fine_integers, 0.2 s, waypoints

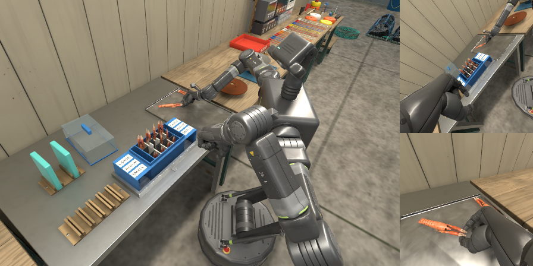R 454 -418 868, 58 20 -79, 32 -95 0, 5, tips 15 32 124, 16 60 126, 7 44 74, -10 40 66, -21 39 59. L 260 301 1237, 0 0 -100, -65 76 0, 9, tips 15 -30 124, 16 -65 126, 6 -43 74, -10 -40 66, -21 -40 59. Base. Camera 300 783 1753, 2 -73 -68, -99 -9 7
45397,-41784,86837,-28342,-4644,-9788,508,1550,3179,12429,1554,6006,12567,659,4368,7381,-989,4039,6589,-2143,3927,5937,26004,30123,123654,10793,-29480,4,936,1491,-2957,12427,1555,-6459,12580,636,-4327,7432,-972,-3994,6605,-2141,-3953,5908,0,0,0

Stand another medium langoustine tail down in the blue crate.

45537,-41784,87176,-28506,-4681,-9469,0,1550,3679,12329,1654,5606,12467,659,4367,7079,-990,4038,6300,-2140,3927,5650,26009,30123,123655,10792,-29479,6,944,1480,-2961,12429,1611,-6479,12583,632,-4333,7447,-979,-4059,6555,-2119,-3948,5846,-1,-5,-1
